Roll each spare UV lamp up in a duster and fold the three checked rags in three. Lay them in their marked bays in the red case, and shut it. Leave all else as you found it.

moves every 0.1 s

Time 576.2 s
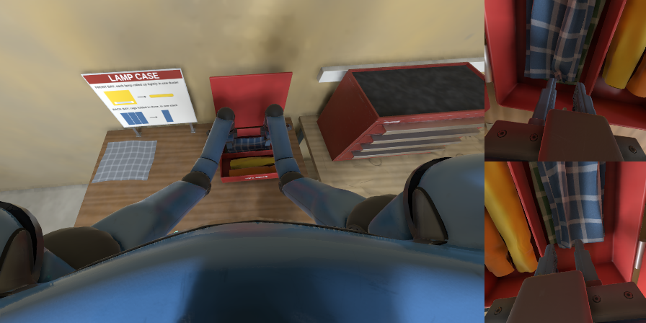C562 R534686381500600505490495599028e546637300 L482686376499600504510505401028e460630297 E494563

R499478500507500501503 L499478499507500501503
R499481500506500501500 L500481499506500500500
R500485501505500500500 L500485499505500500500
R500492501503500500500 L500491499
R500498500
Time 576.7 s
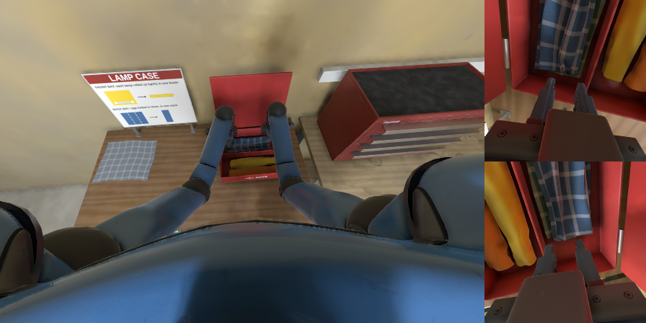C562 R534678381499599514490486598031e546639296 L482678375499599513510513401031e460633292 E494563

hold
hold
hold
hold
R496506503498500500500 L502506506498500500500
R491514507495500499500 L505514513496500500500
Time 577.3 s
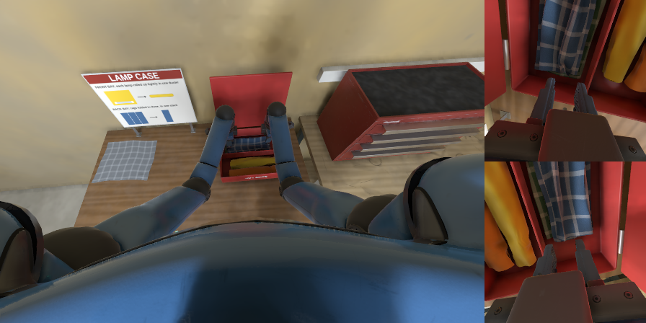C562 R533680382499599513490487599031e546638297 L482679377499599512510512401031e460632294 E494563

R489521509494500499500 L506521515494500500500
R490525509493500499500 L506525515493500499500
R493526505493500500500 L504526510494500499500
R496525502495500500500 L502525504495500499500
R499522500 L501523499
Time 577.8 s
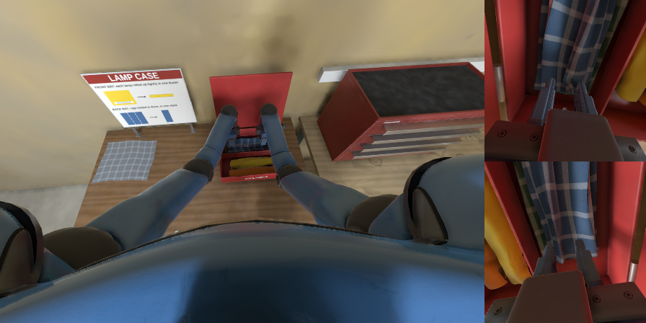C562 R529693385500600500490500599031e543633305 L485693382500600500510500400031e463621306 E494563

R500518499 L500519498
R500510499 L500511499
R500503500500500500500 L500503500500500500500
hold
hold
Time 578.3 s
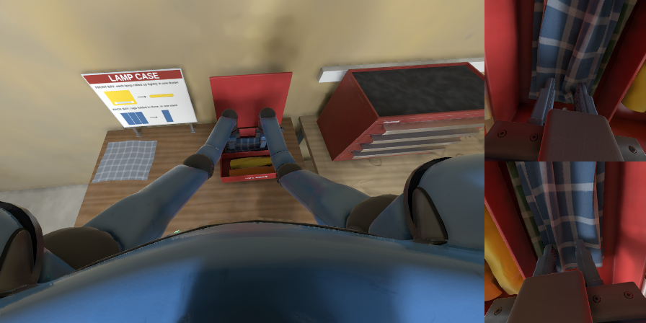C562 R529699385500600500489500599031e543632307 L485699382500600499510499400031e464619309 E494563

hold
R500502499 L500502499
R500504499 L500504500
R500505500 L500505500
R500505500 L500505500
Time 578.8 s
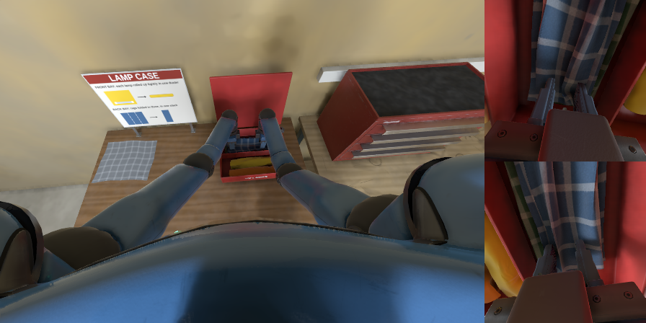C562 R529700385500600500489500599031e543632307 L485700383500600499510499400031e464618309 E494563

R500506500 L500506500
R500505500 L500505500
R500504500 L500504499
hold
hold
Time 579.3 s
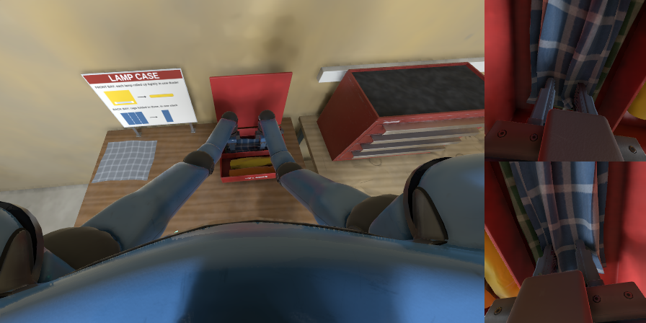C562 R529702385500600500489500599031e543632307 L485702382500600499510500401031e464617310 E494563

hold
hold
R500500498500500500506 L500501499500500500506
R500500497500500500512 L500500497500500500512
R500501496 L500500496
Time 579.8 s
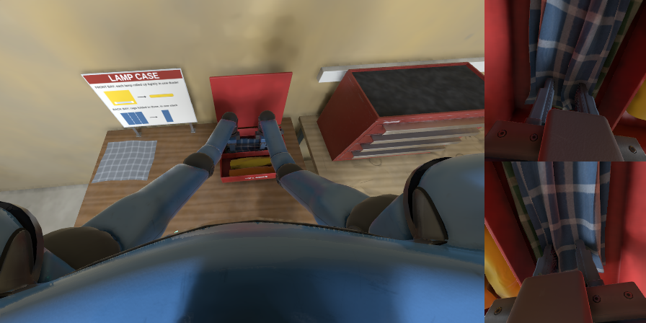C562 R529702384500600500489500599031e543632306 L485702382500600500510500401040e464618309 E494563

R501500496500500500518 L500500496500500500515
R501500497 L501500497
R500500497 L500501497
hold
L500500499
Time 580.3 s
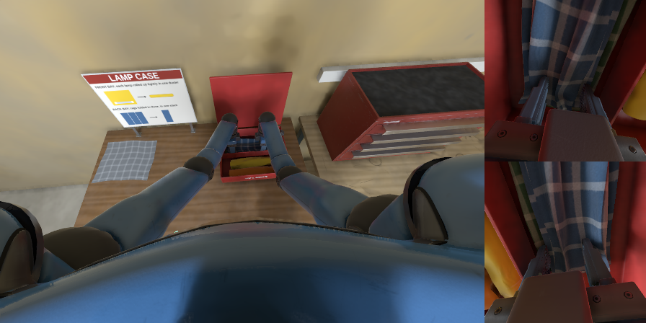C562 R529703383500600500489500599049e543634305 L485703380500600500510500401048e463621307 E494563

hold
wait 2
R500492500 L500492500
R500484500 L500484500
R500479500 L500479500
R500477499500500500496 L500476499500500500497
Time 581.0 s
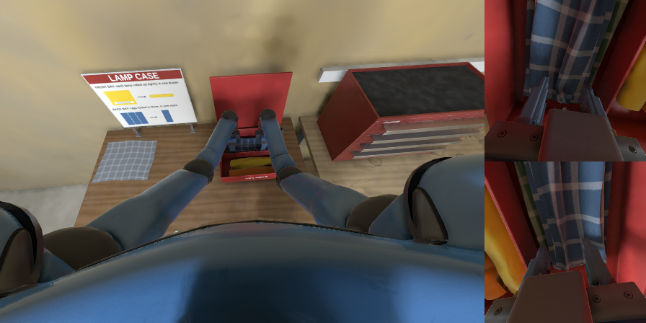C562 R529697383500600500489500599049e543634304 L485697380500600500510500401048e463623305 E494563

R500475499503500500500 L500474499503500500500
R500474499506500501493 L500474497506500501500
R500474497507500501500 L501475494507500501500
R501475495506500500500 L501476492506500501500
R501480495505500500500 L501480491505500501494
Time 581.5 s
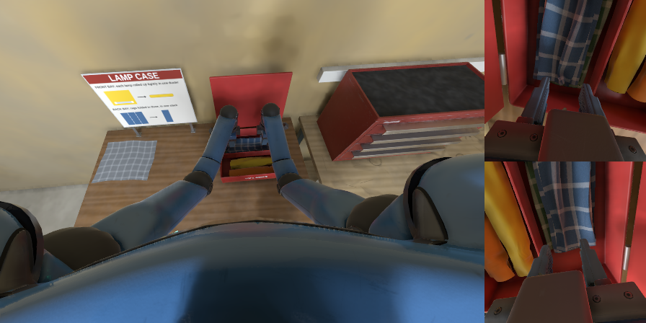C562 R529683382499600510489490599042e544637298 L485683378499600509510510401045e462630297 E494563

R500484496504500501500 L501484492504500500500
R500491498 L500492495502500500500
R500497500501500500497 L500498499
R500500500500500500497
R500501500
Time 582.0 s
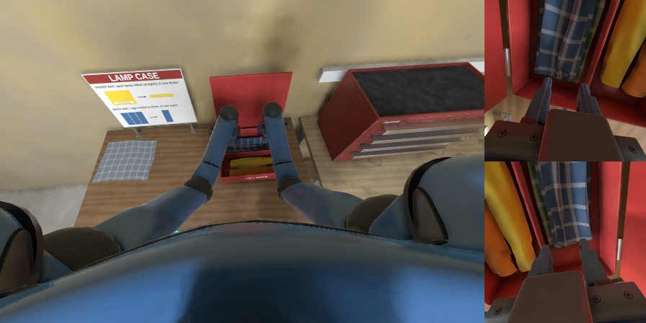C562 R529678380499599514490486598042e544639296 L485679376498599513510513401039e461633293 E494563

hold
hold
hold
B500502500
B498510500
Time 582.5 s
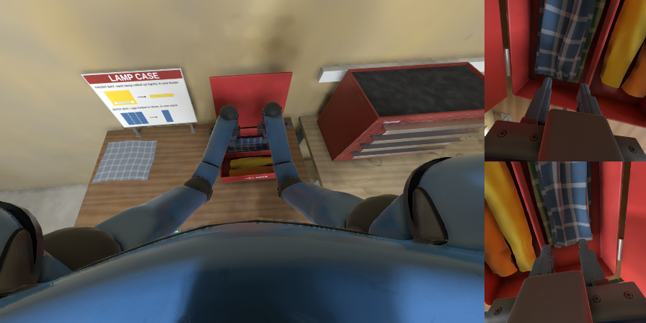C562 R529678381498599514490486599039e544639296 L485679376498599513510513401039e461633293 E494563

B496520500
B495531500
B494539501
B492546501
B491551501
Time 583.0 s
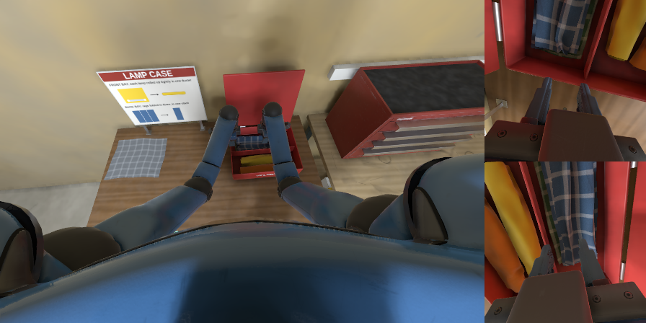C562 R529679380498599513490486599039e544639296 L485679376498599513510513401039e461632293 E494563

B491553500
B491553500
B491551500
B491548501
B493542501
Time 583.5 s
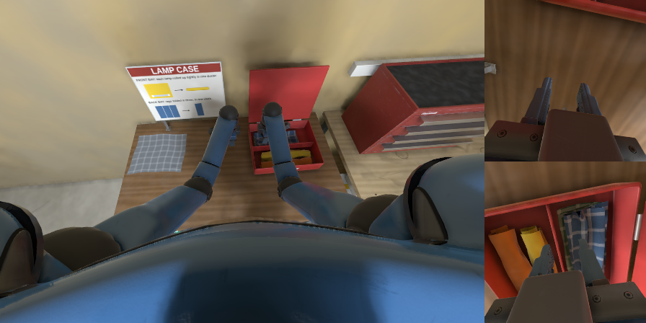C562 R529678381499599514490486599039e545639296 L486679376498599513510513401039e462633293 E494563

B494535500
B496526500
R503500501500500500500 B497517500
hold
hold
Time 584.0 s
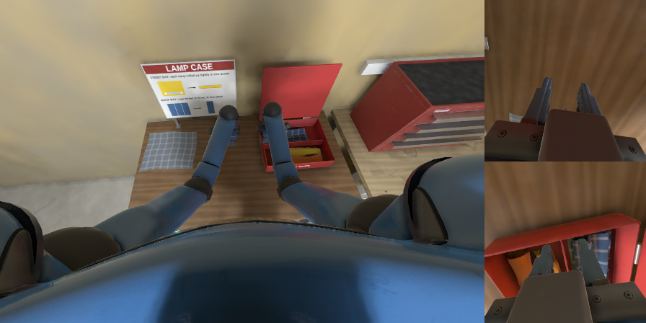C562 R530678381499599514490486598039e545639296 L486679376499599513510513401039e463633293 E494563

R503501500
hold
hold
L498499499
hold
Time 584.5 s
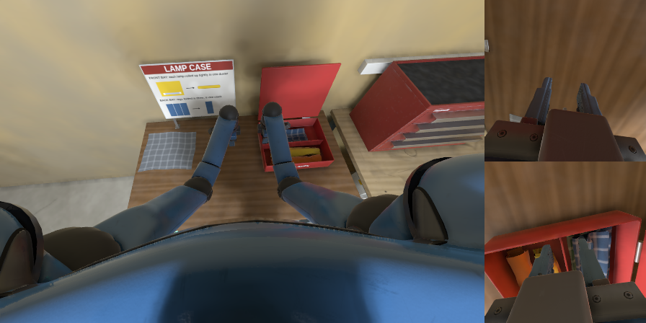C562 R529678380499599514490486599039e544639296 L485679376498599513510513401039e461633293 E494563

hold
hold
hold
R496500497500499500500 L495500498500496500500
R492499493500497500500 L489500496499492499500
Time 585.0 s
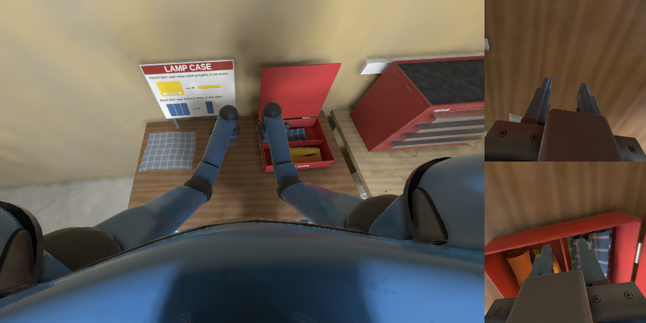C562 R528679380499599514489486598039e544639295 L484678375498599513512513402039e461633293 E494563

R489499491500496499500 L485500495499490499500
R488500490500496499500 L484500495499489499500
R487500489500496499500 L484500494499488498500
R486500489499495500497 L483501494499487498497
R486500488499495500500 L481502493499486499500
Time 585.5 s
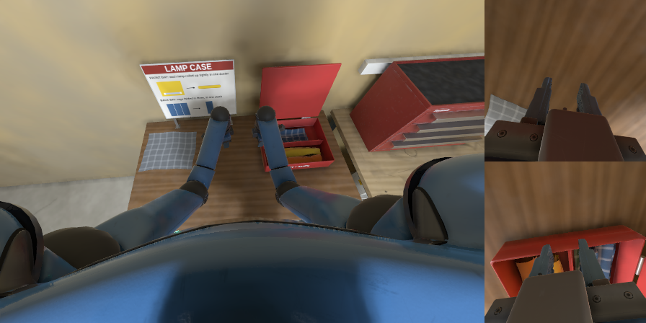C562 R522679375499599513481487597039e542640292 L476679373499599511534511406039e457635290 E494563

R485499487500495499500 L479502493499485499500
R484499486500494499500 L478503492499484498500
R482500486499494499500 L477503491499484498500
R482500485499494499500 L477503491499483498500
R482500485500493500500 L476504491498483498500
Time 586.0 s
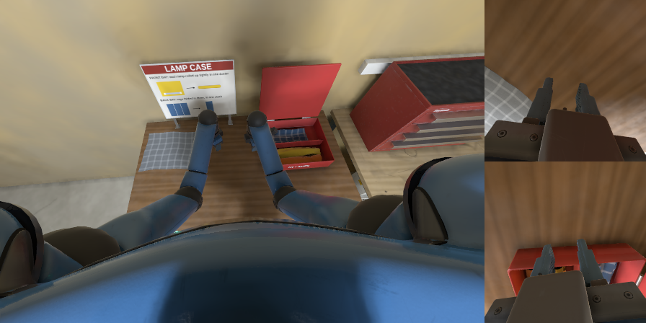C562 R513678367500599512470488595036e540642288 L464681368499600508561507421036e452638286 E494563

R482500485500493500500 L476504491498483498500
R482500485499493499497 L476504491499482499497
R481500485499493499500 L475505491499482499500
R481501485499493499500 L474506491498482499500
R482501485499493499500 L475508491498482499500
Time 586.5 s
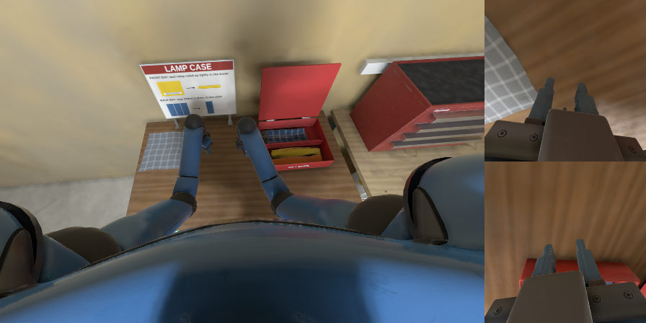C562 R502679359499599511457490590033e537643284 L450683363500600505584503446033e447641282 E494563

R482502486500493500500 L476509491499483500500
R482502486500493500500 L476509490499483500500
R483502486499493499500 L476510490498483500500
R484503486499494499500 L477511491499484499497
R484503487499494500497 L478511492499485499500
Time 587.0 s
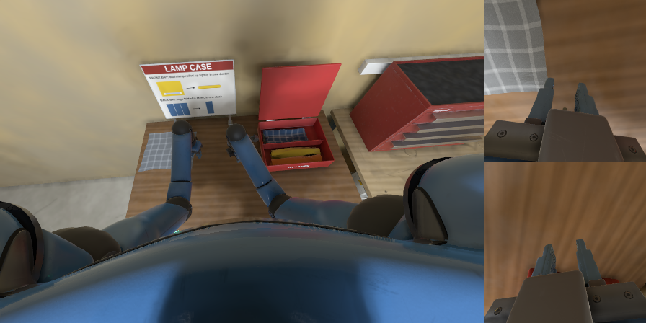C562 R493680351500599510446491583033e535644281 L437689358500600503597501476033e442642278 E494563

R485503488499494500500 L479511492499486500500
R486503489499495499500 L481511492499487500500
R487503490500495499500 L483510493499488500500
R488502490500495500500 L484509493499488500500
R490502491499496500500 L485509494499490499500
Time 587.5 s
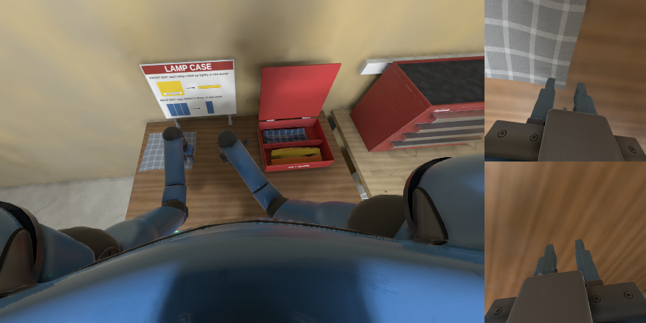C562 R485682345500600509437493577030e533644279 L426695354500600500600500502030e440643275 E494563

R491501493499497500500 L487508495499492499500
R495500496500498500500 L493504497500495500500
hold
hold
hold
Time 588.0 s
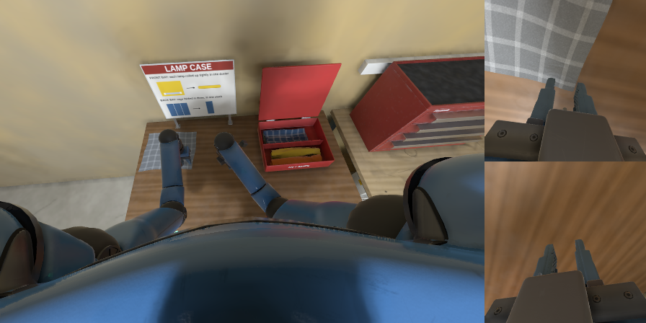C562 R483682343500600509435493575030e533644278 L423697353501600500600499510030e439643275 E494563

hold
L500503500
L500507500
R500500500 L500509499
L501510499
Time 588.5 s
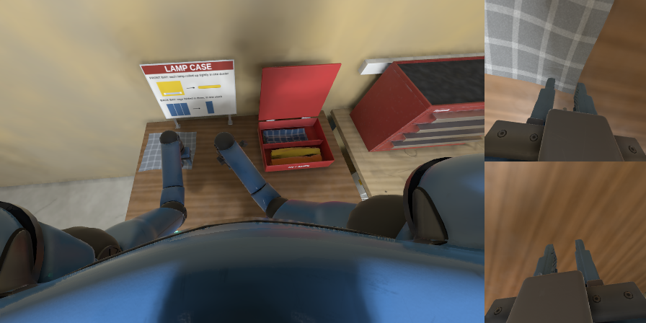C562 R483682343500600509435493575030e533644278 L423700353501600500600499509030e439643274 E494563

L501510500
L500508500
hold
hold
hold
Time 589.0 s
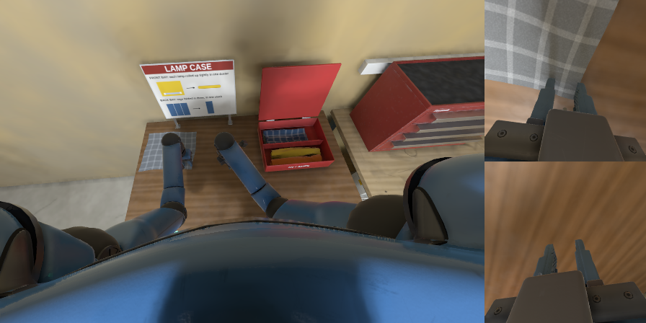C562 R483682343500600509435493575030e533644278 L423703353501600500600499509030e439643274 E494563

L501501500
L501504500
L500506500
L500505500
hold
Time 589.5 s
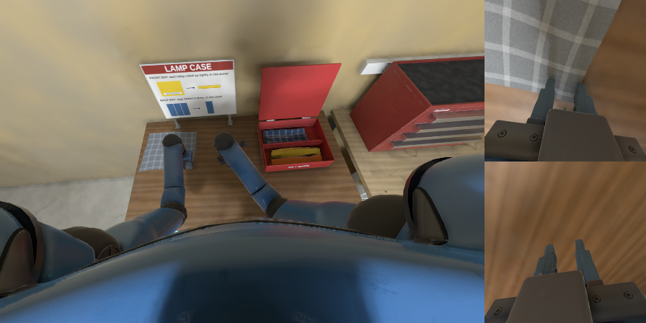C562 R483682343500600509435493575030e533644278 L423705353501600500600499509030e439643274 E494563

hold
L500501500500500500497
L500502500500500500509
L500503500
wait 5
L500502499500500500490
L500502499500500500490
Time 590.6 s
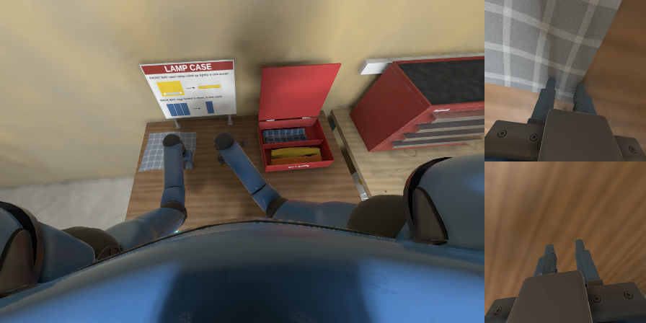C562 R483682343499600509435493575030e532644278 L423705353500600500600500509029e438643275 E494563

L500503500499500500490
hold
L500502499500500499490
hold
L500503499
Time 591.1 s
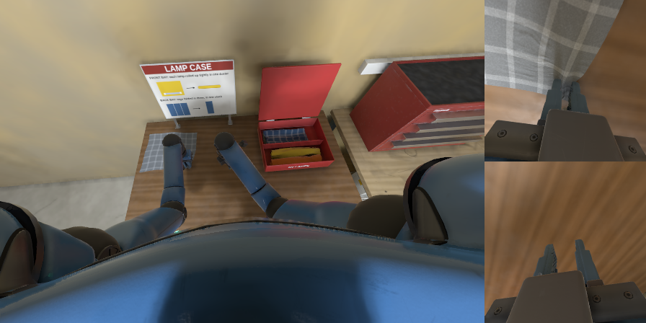C562 R483682343499600509435493575030e532644278 L423705353501600500600499509013e438643275 E494563

hold
hold
hold
L500502499500500500493
L500503499500500500493
L500503499500500500506
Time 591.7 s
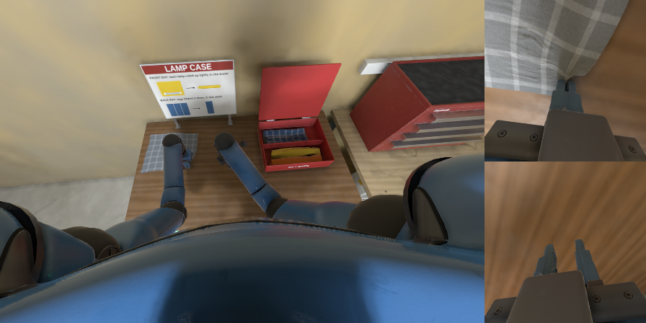C562 R483682343499600509435493575030e532644278 L423705353501600500600499509003e438643275 E494563

hold
hold
L500503499499500500497
hold
hold
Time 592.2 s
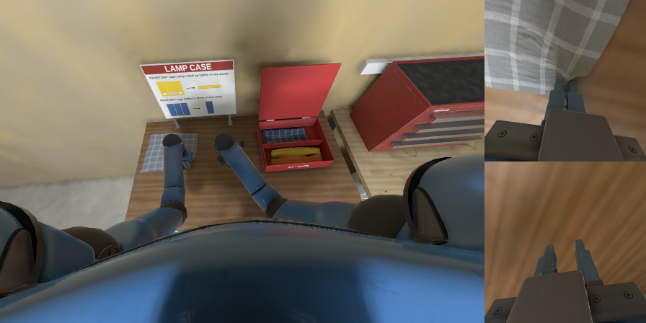C562 R483682343499600509435493575030e532644278 L423705353501600500600500509008e438643275 E494563

hold
L500503499500500500506
hold
hold
hold
hold
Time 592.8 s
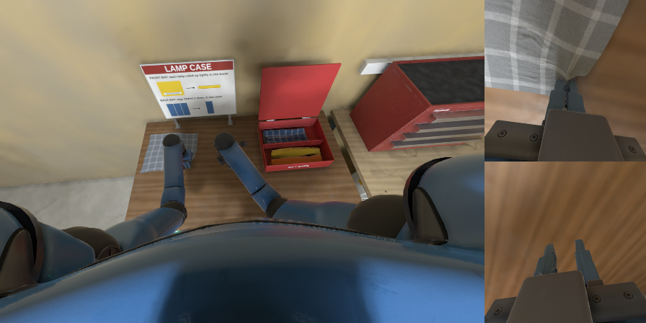C562 R483682343499600509435493575030e532644278 L423705353500600500600500509007e438643275 E494563

L500502499500500500495
hold
L501503500
hold
L500503499
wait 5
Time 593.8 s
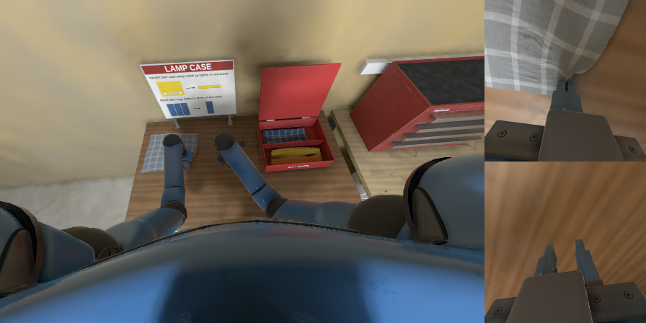C562 R483682343499600509435493575030e532644278 L423705353500600500600500509002e438643275 E494563

L499496497
L499492494
L499491491
L499492489499501500500
L499494487499503500500
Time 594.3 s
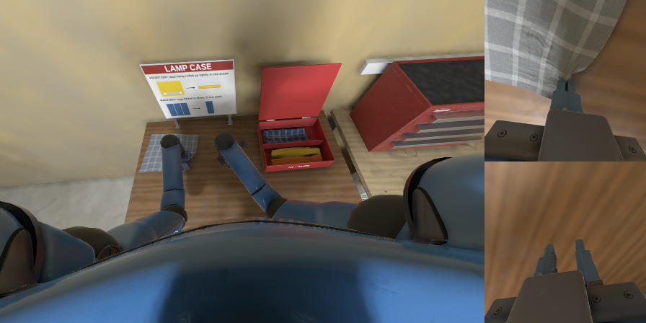C562 R483682343500600509435493575030e533644278 L423702349500600499600500509002e439645271 E494563

L499496485500505500500
L499497481500506500500
L499497479500506500500
L498497476500506500500
L498498474500507500500
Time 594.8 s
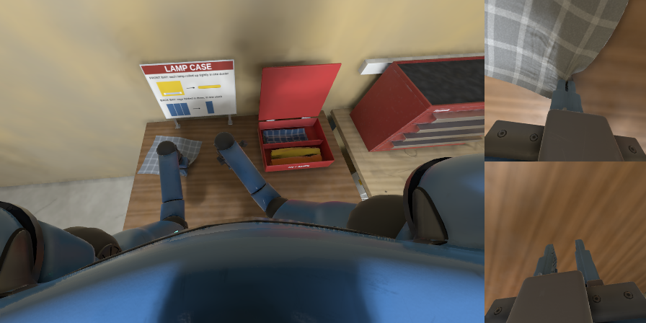C562 R483682343500600509435493575030e533644278 L422700338500600500600500498002e441647261 E494563

L499498473500507500500
L499499473499507500500
L499499474499507500500
L498499475500508500500
L498500475500509500500
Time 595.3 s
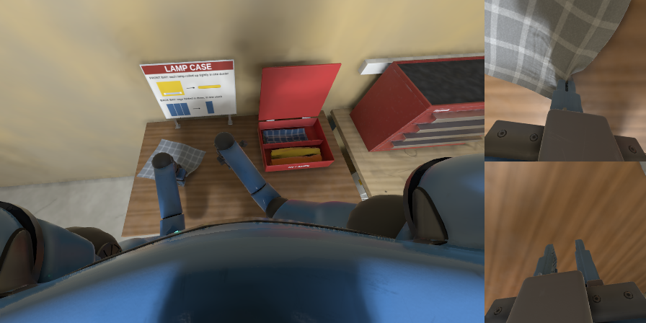C562 R483682343500600509435493575030e532644278 L421699324500600499599499484002e444649248 E494563

L498501476500509500500
L498501478500509500500
L498501478500509500500
L499502478500510500500
L499502479500510500500
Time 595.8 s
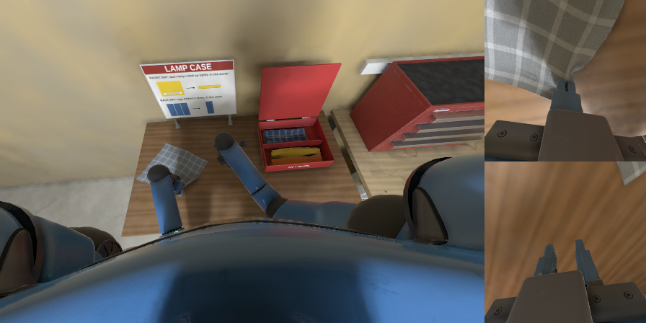C562 R483682343500600509435493575030e532644278 L420700311501600500594499466002e448649237 E494563

L499502481500509501500
L498502482499508501500
L498502483499508500500
L499503484500507500500
L499503485500507500500
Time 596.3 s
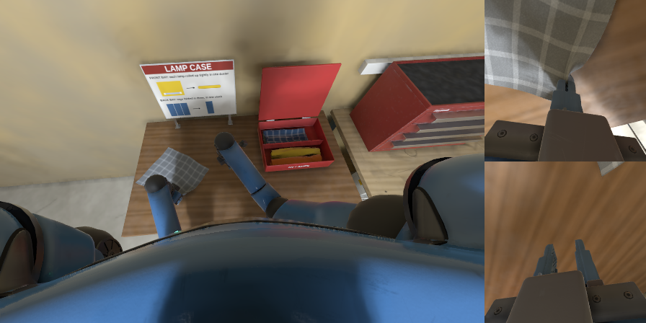C562 R483682343500600509435493575030e532644278 L419701301500600499588500452002e452648229 E494563

L499502486500506500500
L499502489500505500500
L499502491500505500500
L499501495
L500500498
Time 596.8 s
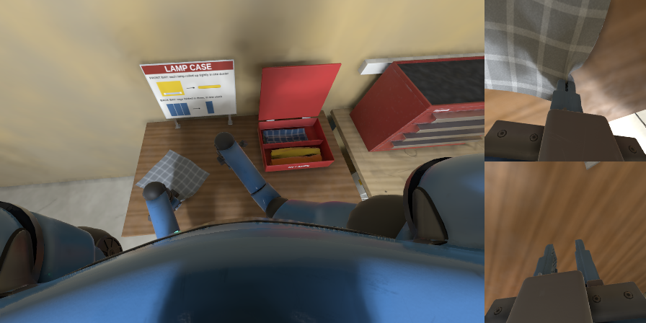C562 R483682343500600509435493575030e532644278 L419703296500600499583500444002e454646225 E494563

hold
hold
R490500498499497500500
R480501497499495500500
R473503496499494499500
